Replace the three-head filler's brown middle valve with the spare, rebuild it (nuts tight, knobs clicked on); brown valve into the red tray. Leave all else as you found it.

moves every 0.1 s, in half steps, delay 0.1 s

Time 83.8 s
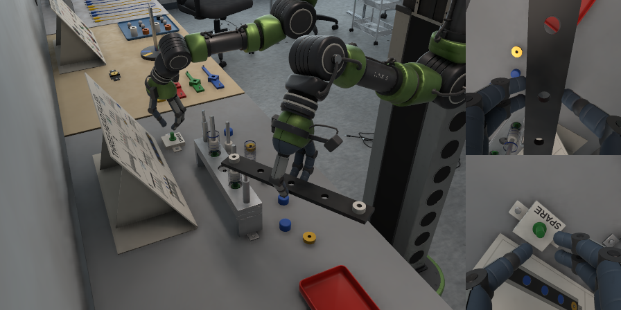C537 R445670521508600497592492462023t500479645i512520646m488520646e538603546 L522634405500600500439500421035t500527645i512475646m488475646e606608453

R502524500
R502546500
R502560500
R500556500
R500538500
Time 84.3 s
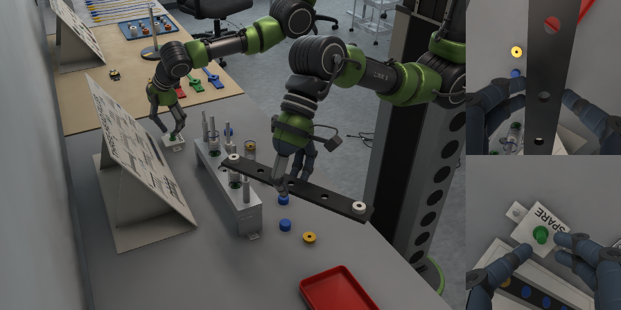C537 R445677521508600497592492462023t500479645i512520646m488520646e537603546 L522634405500600500439500421035t500527645i512475646m488475646e606608453

hold
hold
Li500510497
hold
hold
Rt500504500i500497500m500497500
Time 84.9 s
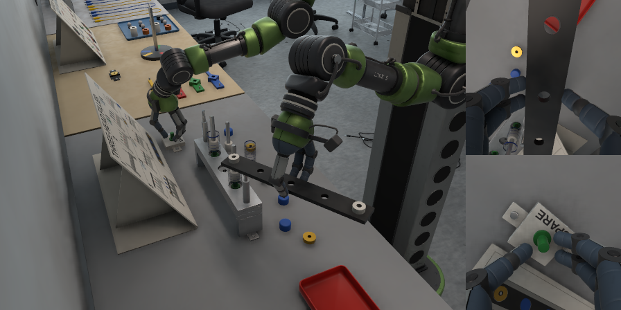C537 R445680521507600497592492462023t500479645i512520646m488520646e536602546 L522634405500600500439500421035t500527645i512475646m488475646e606608453

R502500500i500496500m500496500
Rt500504500i500496500m500496500
Rt500504500i500496500m500496500
Rt500504500i500496500m500496500
Rt500504500i500496500m500496500
Rt500505500i500496500m500496500
